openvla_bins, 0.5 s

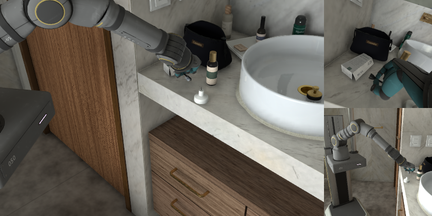R 65 -99 1134, -22 48 85, 85 -33 41, 0, tips 15 31 90, 16 44 91, 6 38 54. Camera 1411, -3 -81 -58

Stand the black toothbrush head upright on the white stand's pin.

136 117 106 92 143 74 2 128 128 128 128 128 128 128 128 128
